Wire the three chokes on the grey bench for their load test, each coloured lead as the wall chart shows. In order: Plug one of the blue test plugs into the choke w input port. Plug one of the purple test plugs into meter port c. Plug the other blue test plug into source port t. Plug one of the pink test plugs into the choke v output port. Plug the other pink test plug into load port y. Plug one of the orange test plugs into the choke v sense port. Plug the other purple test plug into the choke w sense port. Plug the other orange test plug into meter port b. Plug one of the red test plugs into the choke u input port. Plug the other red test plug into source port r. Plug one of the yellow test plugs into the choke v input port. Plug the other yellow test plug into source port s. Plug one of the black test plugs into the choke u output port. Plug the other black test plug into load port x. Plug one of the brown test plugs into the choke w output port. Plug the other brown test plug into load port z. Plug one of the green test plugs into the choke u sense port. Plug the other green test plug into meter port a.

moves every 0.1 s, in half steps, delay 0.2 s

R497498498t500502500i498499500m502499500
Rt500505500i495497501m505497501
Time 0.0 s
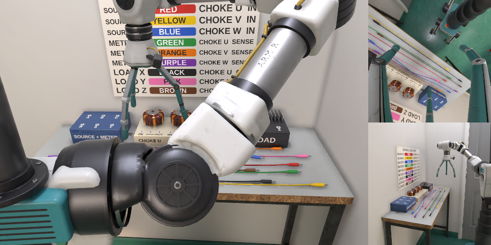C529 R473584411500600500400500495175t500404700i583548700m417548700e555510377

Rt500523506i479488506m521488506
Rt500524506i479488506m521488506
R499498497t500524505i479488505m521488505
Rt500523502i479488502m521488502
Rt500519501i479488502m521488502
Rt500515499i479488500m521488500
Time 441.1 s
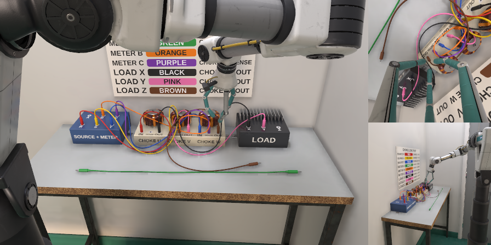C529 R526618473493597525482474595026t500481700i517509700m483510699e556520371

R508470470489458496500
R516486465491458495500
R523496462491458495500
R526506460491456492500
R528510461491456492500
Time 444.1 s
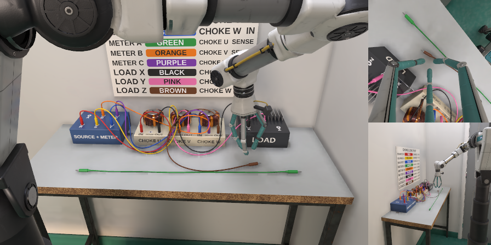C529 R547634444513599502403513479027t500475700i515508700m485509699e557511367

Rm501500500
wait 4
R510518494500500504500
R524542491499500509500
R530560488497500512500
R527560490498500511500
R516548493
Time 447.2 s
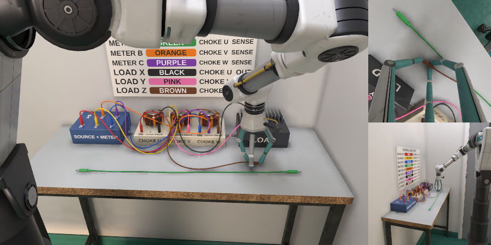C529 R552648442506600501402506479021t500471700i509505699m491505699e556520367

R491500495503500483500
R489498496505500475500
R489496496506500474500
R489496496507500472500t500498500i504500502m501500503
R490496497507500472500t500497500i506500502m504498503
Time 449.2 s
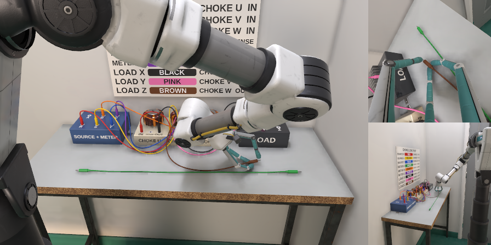C529 R551647442567573514429569485022t500471700i509506700m490506700e548548368

R495498497504500486500
R493498496506500478500
R493498496505500480500
hold
hold
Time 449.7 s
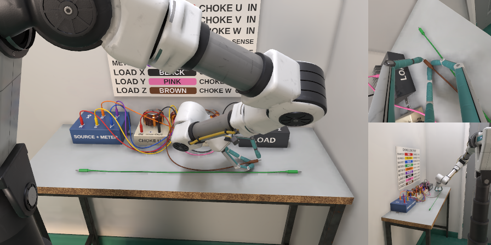C529 R551647442572568515433573486021t500471700i509506700m490506699e546552368

hold
hold
Rt500512501i498499500m502499500
hold
Rt500513500
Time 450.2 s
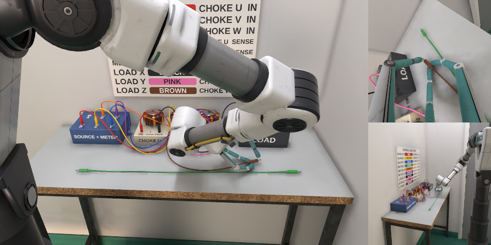C529 R551647442575564516437577487021t500471700i509506700m490505699e544554368

Ri499498499m503499500
Rt500504499i498498498m504498499
Rt500505499i497497498m505497499
Rt500506498i496497498m505497498
Rt500507498i495497499m505496498
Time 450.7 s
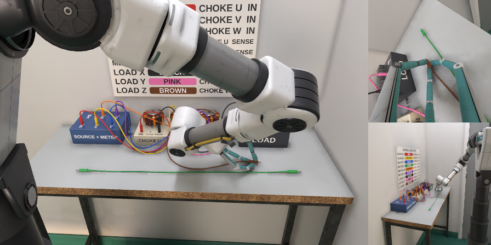C529 R551647442575564516437577487010t500485700i509505699m492505700e544554368

Rt500506497i494497499m505496497
Rt500506497
hold
hold
hold
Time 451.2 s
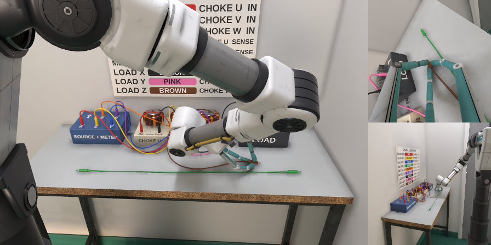C529 R551647442575564516437577487007t500488698i508505700m492505699e544554368

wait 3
R497494498t500499500i495497498m503498499
R497490498t500504499i490494496m509494497
R498490499t500510497i484491493m514491494
R498490499t500512496i484491493m516492493
hold
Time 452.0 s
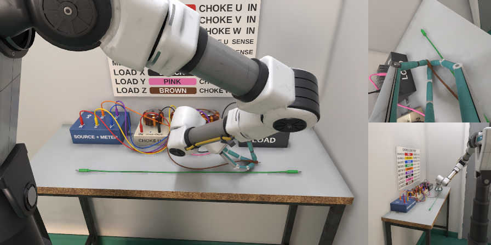C529 R551646442575564516437577487007t500487698i507504700m492504699e545554368

Rm515492493
Ri486490493m514491493
hold
hold
R499484497
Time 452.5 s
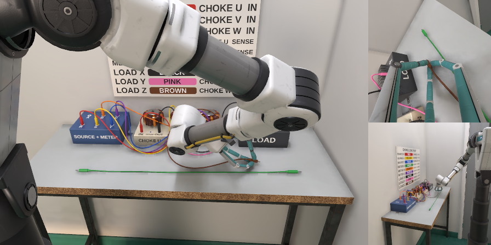C529 R551645442575564516437577487006t500488698i506504700m493504699e545553368

R499468497
R502454501501506503500
R502446504499512506500
R508444510497520512500
R512446514497528517500
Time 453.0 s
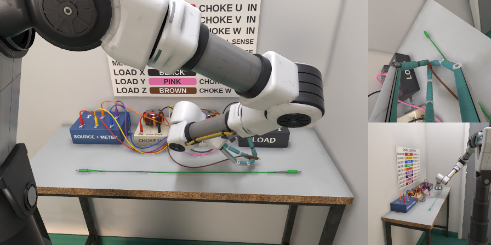C529 R551641442575565515437576487006t500488698i507504699m493504699e546551368

R516448516498534520500
R517448519498538522500
R519448518500538523500
R519448518502538524500m513490494
R522450518502538524500
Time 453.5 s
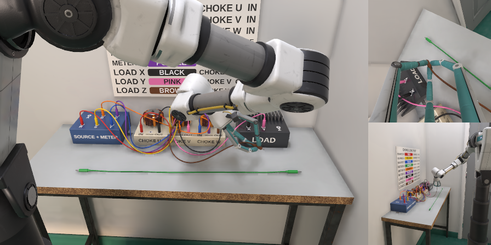C529 R554631444568574499426568500006t500488698i507504699m493504699e548545371

R524454519505538524500
R526458523506538525500
R530462525507538523500
R533466527507538523500
R533468527510538522500
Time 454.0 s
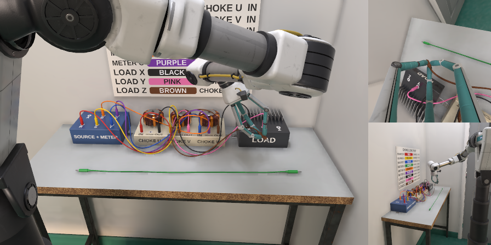C529 R559621448548586483419551527006t500488698i506504699m493503699e549539375

R536470526511538521500i487490494
R536470526511538521500
R537470524514538520500
R534470525515538518500
R535470523518538517500
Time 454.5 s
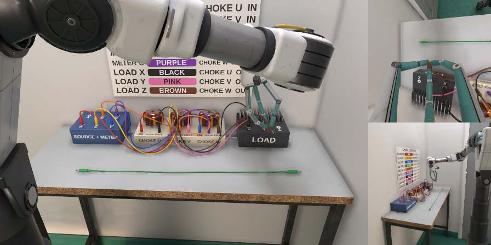C529 R565616454530593478422537551006t500488698i507504699m493503699e549538378

R535470523518538517500
R536470521518538517500
R535470523519538516500
R534472520520538514500
R533472519521538512500
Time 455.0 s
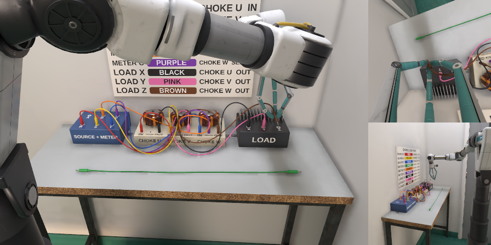C529 R572610461508599485439517578006t500488698i507503699m493503699e549536380

R533472519520538510500
R530474520522538511500
R525484520523538509500
R521494519523538509500
R513512517524538507500
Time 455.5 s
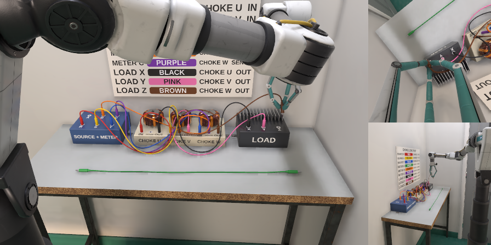C529 R579606467498600498461501592006t500488698i507503699m493503699e549535380

R506524517524538507500
R500534516523538504500
R498538515524536503500t500510497i484491493m515492494
R498542511521532501500
R498542508516526500500
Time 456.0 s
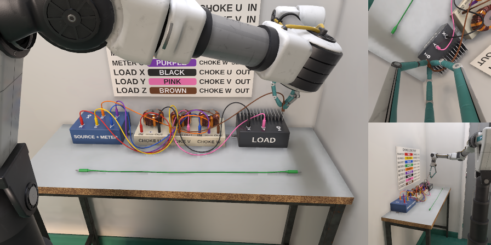C529 R582609473494598516489483598006t500488698i507503699m493503699e550537375

R498540503511516502500
R496536502506508501500
R498524499
hold
hold
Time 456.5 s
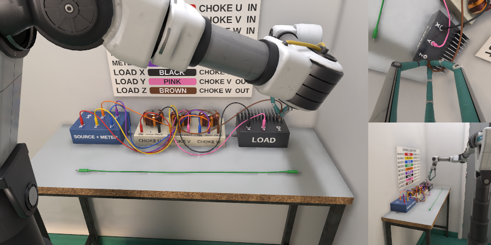C529 R582619476497596528507472596006t500488698i506504699m493504699e549544370

hold
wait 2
R496494495e500496507
R497494493
hold
hold
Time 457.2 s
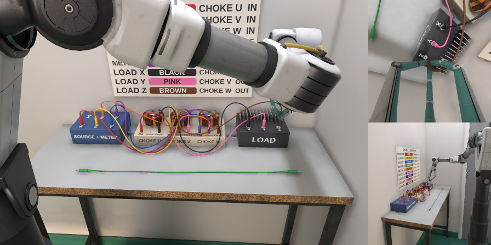C529 R582620476497596528507472596006t500488698i506504699m493504699e549543369

hold
hold
hold
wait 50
R495506497
R493516496t500514495i480489491m519489491
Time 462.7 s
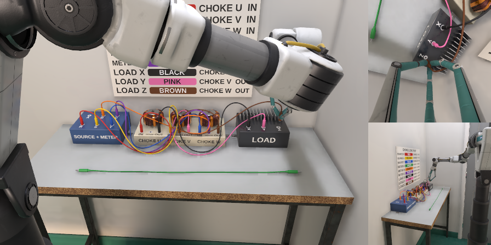C529 R582620476497596528507472596006t500487698i506504699m493504699e549543369

R493518496i480488490
R497512498t500515495i480488490m520489491
R498506499
R498506499
R499506497498500499500
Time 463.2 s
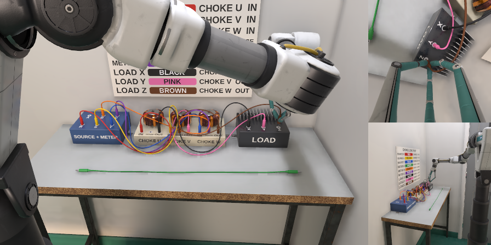C529 R582623476497596528507472596005t500488698i506504699m494504699e549545370

R498508496
hold
R496502495
hold
hold
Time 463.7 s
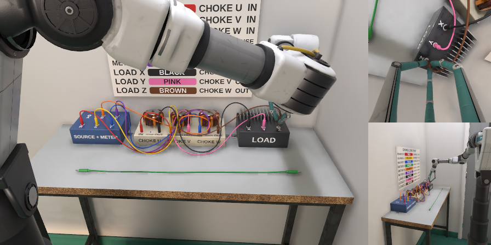C529 R582625477497596527507473596005t500488698i506504699m494504699e548546371

R496508495t500515494i479487489m521487489
R497514493501500503500t500516494i478486489
R495520492
R495522492
R494520494
R494524494
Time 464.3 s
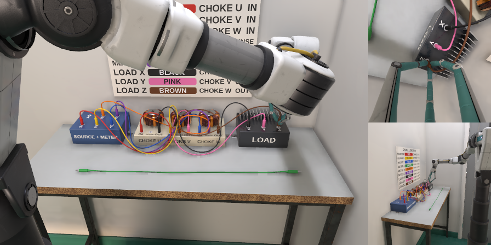C529 R582626476497596528507473596005t500488698i505505699m494505699e548546371

R494528494
R495530492
R495528492
hold
hold
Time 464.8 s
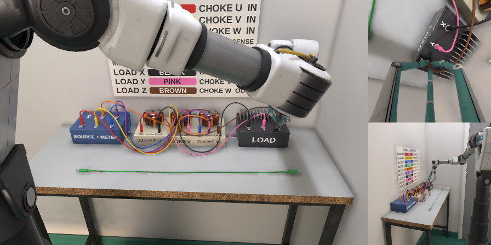C529 R582628476497596528507472596005t500490697i505506699m495506698e547548371

R494514494t500511497i482486491m517487492
R494508494t500503499i494493495m506493496
R494504494t500494502i507500499m494500500
R494498494t500491503i512503501m490503501
R495482492t500491503i513503502m489503502
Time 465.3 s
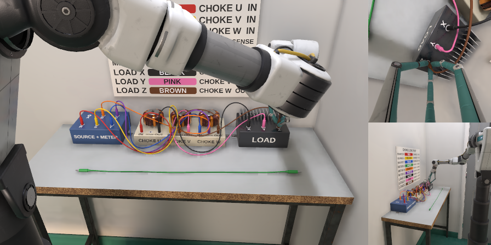C529 R582629476496596528507472596008t500489697i506507698m493507698e547548371

R497456493500498500500t500496501m492503501
R497440489498492499500i505502500m498501500
R496436484497484498500
R495438476494474499500i501501500
R495444469491466499500i499500500
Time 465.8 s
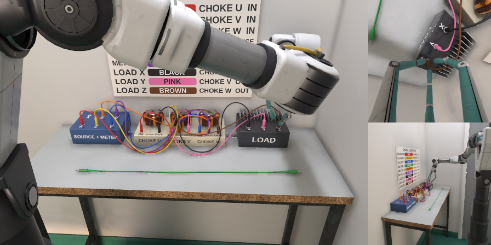C529 R581623475496596527504473596028t500481700i519510700m482510699e548545370

R495450465489460498500i497499500
R496458460490458497500
R495468457489458496500
R494480452489458496500
R493494449489456496500
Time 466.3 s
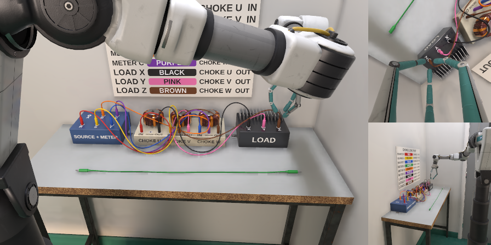C529 R581612468491598518475481595026t500481700i517509699m483510699e553535368

R492504447490456494500
R492508444490456494500
R491510441491458492500
R490510443492458493500
R490512443492456493500
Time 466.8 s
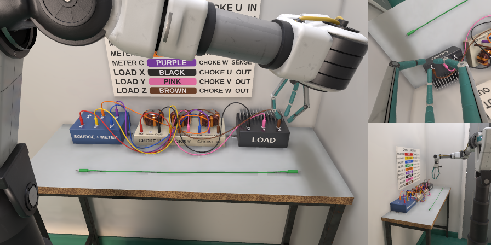C529 R580613456492599507444490582026t500481700i517509699m483510699e555532363

R490514443493456491500
R490514443492456490500
R490514443493456489500
R489512444494456490500
R490518450494458490500
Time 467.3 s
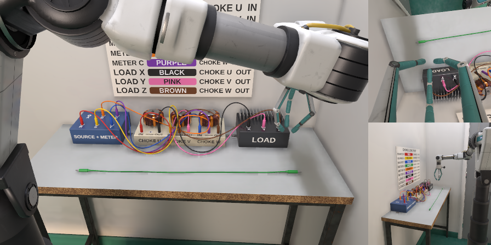C529 R579617444497600500420498560026t500481700i517509699m483510699e555534355

R491524457494458490500
R492534470495458488500e501498482
R492542479497456489500
R493548484499456490500
R494550487499458490500
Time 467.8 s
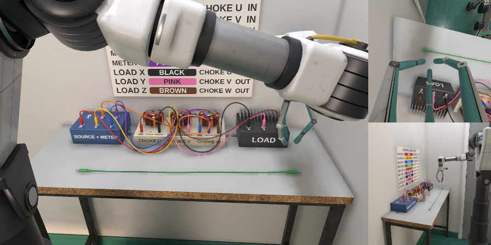C529 R578623436506600497405507530026t500481700i517509699m483510699e555536348

R494544490499464490500
R495536492501470491500
R496520495
R496508495501492498500
R498500496
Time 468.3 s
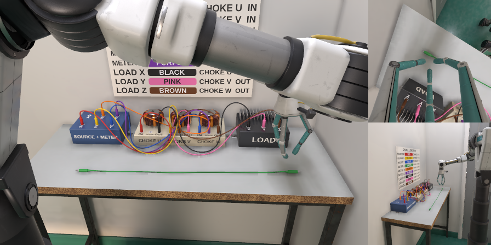C529 R577632435513599498401513506026t500481700i517509699m483510699e555537347

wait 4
R499498497
hold
hold
hold
Rt500490500i497498500m504498500
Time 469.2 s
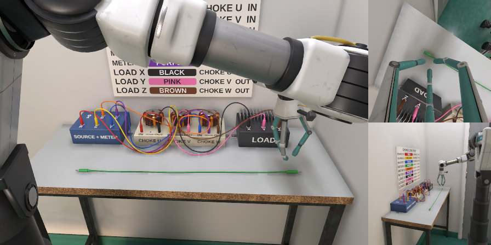C529 R578633434513599499401513504026t500481700i517509699m483510699e555537346

hold
hold
Ri499500500
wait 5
R510520492500500504500
R520544486501500510500
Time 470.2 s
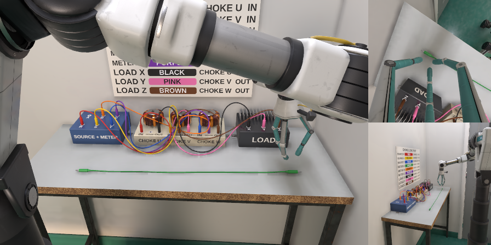C529 R578633434513599499401513504027t500471700i513508699m487508699e555537346

R525562482502502513500
R522564483501502510500
R514552488500502507500
R506536494501500503500
R499520497
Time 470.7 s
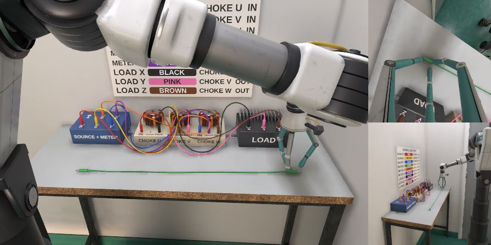C529 R582644432506600499400507505027t500471700i513508699m487508699e554539348

R498510496
R496504495t500501500
hold
Rt500502500
hold
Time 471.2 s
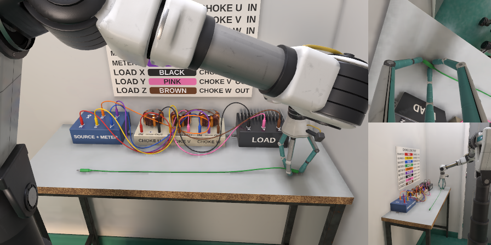C529 R582648432506600499400506505028t500471700i513508699m487508699e553541349

Rt500503500
Ri496498500m504498500
hold
Rm503498500
hold
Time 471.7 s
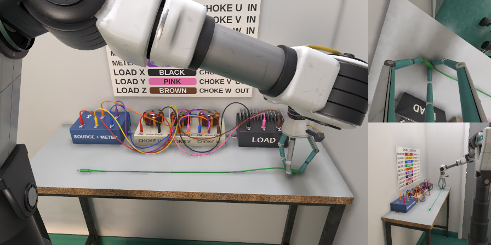C529 R582648432507600499400507505023t500471700i511506699m490506699e553541349

Ri498499500
Ri498498500
Ri497498500
Ri497498499
Rt500503499m502499500
Ri497498498m503498500
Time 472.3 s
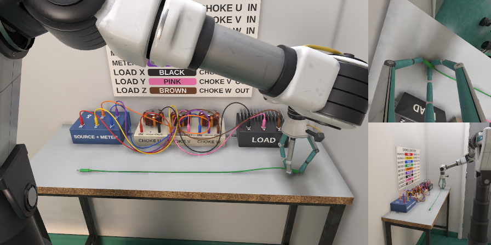C529 R582648432507600499400507505022t500471700i510506700m490506700e553541349

Rt500504499
Rm504498499
hold
hold
R493502496498500492500
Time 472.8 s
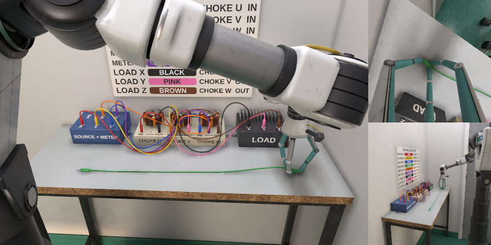C529 R582648432506600499400506505020t500472699i509505699m490505700e553541349

R491500495500500481500
R489500496499500474500
R489500496499500471500t500497501i501502501m500501500
R489500496499500471500t500496501m499501500
R490500497497500470500t500495502i501503502m499502501
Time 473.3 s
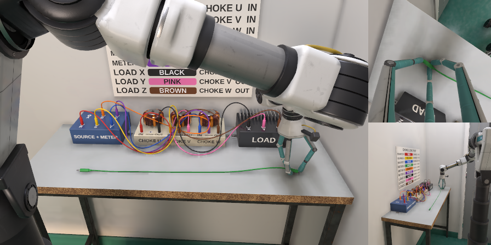C529 R582648432517599499402517505019t500473699i509504699m491505699e553541348

R490500497500500469500t500499501i501504502
R490500497500500469500t500502500m500502501
R489500496500500469500t500503499i502503501m501502501
R490502497500500469500
R490502497500500469500
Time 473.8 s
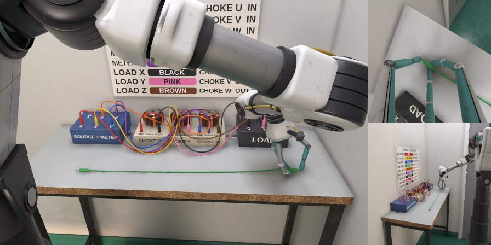C529 R581648432539592498408539505023t500470700i509506700m490506700e552543349

R490502497500500469500i500498499m501498499
R490502497499502471500i500496499m501497498
R491502499498502468500i499495498m501496497
R490500501500500469500
R488500500500500469500i499501500m500501500
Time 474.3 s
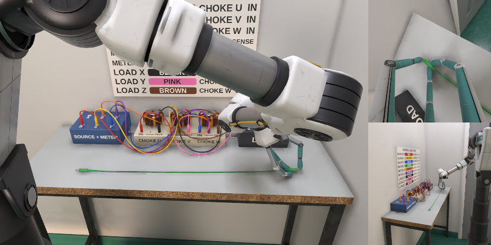C529 R581648431558581497419558504021t500471700i510504699m491504699e549550352

R489498498500500469500i499504501m500504502
R492500498499500471500i499507502m500505504
R494498499i500502501m500502502
R496498500500500488500i500499500m501499500
R497498498500500496500i500497499m501497498
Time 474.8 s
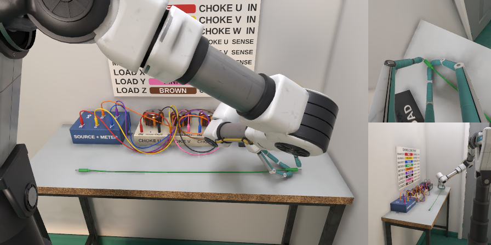C529 R581647432573568496432573504023t500471700i509507700m490507700e544558354

Rm500498498
hold
Rt500512500i498499500m502499500
hold
Rt500513500i498499500
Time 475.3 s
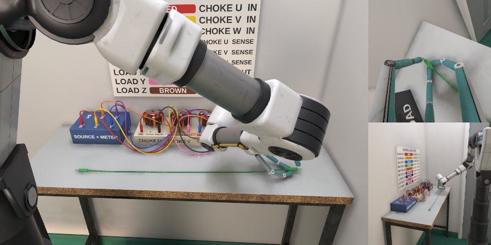C529 R581647432576564496436577504021t500471700i510505699m490505699e543560355

Ri497499500m502500500
Ri495499499m503500500
Rt500504499i494498499m505499500
Rt500505499i493497498m506498499
Rt500506498i493496497m507497498
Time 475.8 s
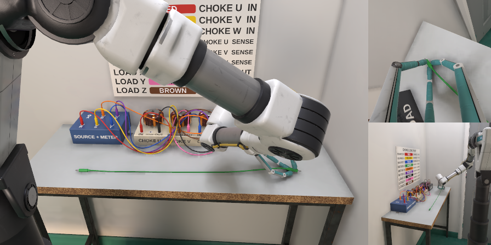C529 R581647432576564496436577504010t500486700i508505700m491505700e543560355

Ri493495496m507496496
hold
hold
hold
R499482497t500501500i499499500m502499500
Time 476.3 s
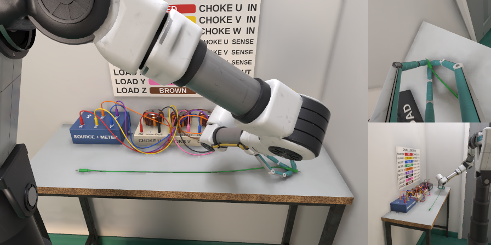C529 R581647432576564496436577504008t500487699i508505699m492505700e543560355

R497464498t500506498i493496497m507496497
R486446503501506503500t500511496i487492494m513492494
R472436509502512508500t500513495i484490492m517490492
R450430517502520515500
R432426525503528523500i485491493m516491493
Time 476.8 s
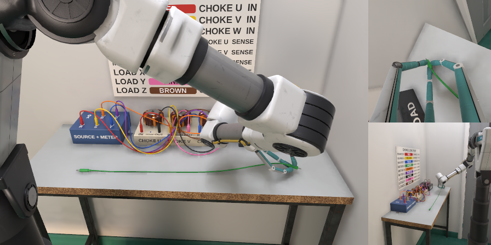C529 R580643432576565495435576504007t500488699i508505699m492505699e545557355

R420426529504534525500i485491494
R414428530505536526500
R413434529508536526500
R410442530509536524500e482508554
R404456532511536525500e501476561
